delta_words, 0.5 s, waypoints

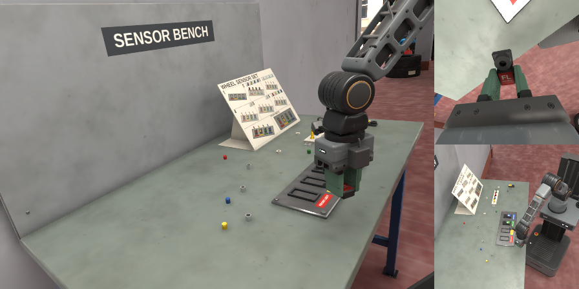R 214 306 512, 0 100 0, 94 0 34, 29. Base. Camera 435, -4 34 94, 99 13 0

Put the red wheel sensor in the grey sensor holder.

R left 1 down 1 tipaway 0 close 29 B472500495
